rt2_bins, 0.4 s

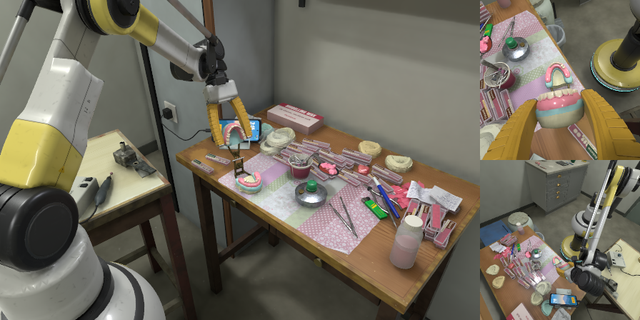R 531 -283 106, -49 -26 -83, -46 89 -1, 67. Camera -336 -349 649, 82 5 -57, 3 -100 -5

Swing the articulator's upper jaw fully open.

0 137 133 122 128 128 128 108
